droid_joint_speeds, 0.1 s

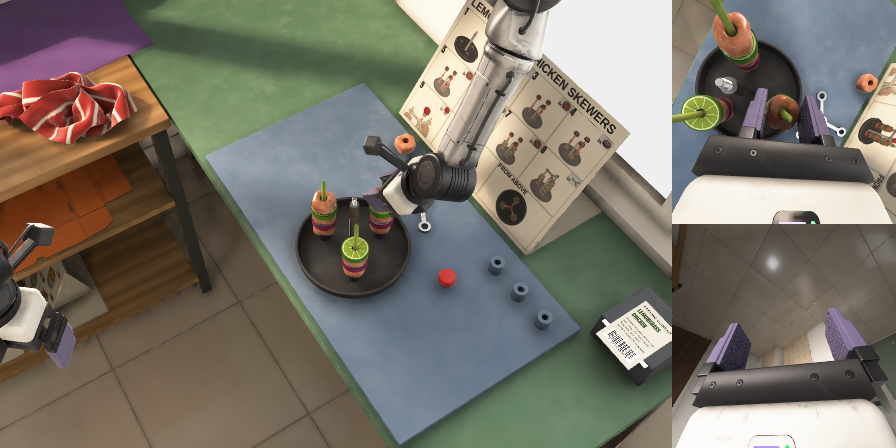R joints 75 5 -89 63 -103 83 -122, 598 19 396, 0 0 -100, 0 100 0, 94. L joints 2 72 -66 91 112 -48 46, 145 417 152, -32 -56 -77, -86 50 0, 39. Torso joints 634. Base. Camera 917 436 1219, -54 -7 -84, -13 99 0

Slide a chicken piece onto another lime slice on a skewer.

[0.00, 0.00, 0.00, 0.00, 0.00, 0.00, 0.00, 0.00, 0.00, -0.06, 0.00, -0.08, -0.01, -0.01, -0.03, 0.66, 0.000, 0.000, 0.000, 0.00]
